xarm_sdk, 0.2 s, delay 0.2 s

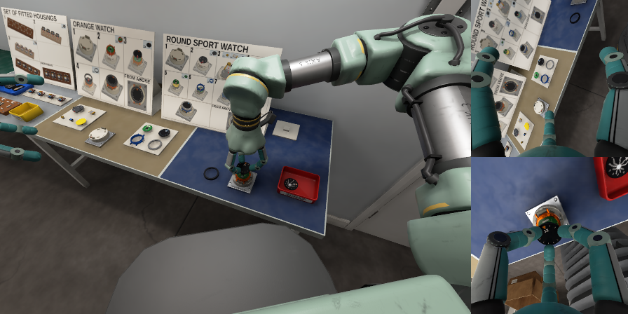R 423 -86 79, 0 0 -100, -100 -6 0, 27, tips 0 -21 145, 20 11 145, -18 10 146. L 459 336 255, 35 -72 -59, -94 -28 -21, 142, tips 0 82 147, 71 -41 147, -71 -41 147. Base. Camera 103 -11 498, 64 -10 -76, -16 -99 0
right.set_servo_cartesian([423.0, -86.4, 79.2, -180.0, 0.0, -86.4])
right.set_gripper_position(162)
right.move_thumb(0.0, -20.9, 145.2)
right.move_index(20.0, 10.8, 145.4)
right.move_middle(-18.4, 10.1, 145.6)
left.set_servo_cartesian([458.7, 336.3, 254.6, -160.5, -51.0, -88.6])
left.set_gripper_position(850)
left.move_thumb(0.0, 82.0, 146.6)
left.move_index(71.1, -41.0, 146.5)
left.move_middle(-71.1, -41.0, 146.5)
base.move(0.0, 0.0, 0.0)

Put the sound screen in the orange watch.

right.set_servo_cartesian([423.1, -85.7, 70.7, -180.0, 0.0, -86.1])
right.set_gripper_position(73)
right.move_thumb(0.0, -13.7, 142.0)
right.move_index(9.0, 5.0, 140.4)
right.move_middle(-6.6, 3.5, 139.6)
left.set_servo_cartesian([458.8, 336.5, 254.5, -160.4, -51.0, -88.7])
base.move(0.0, 0.1, 0.0)
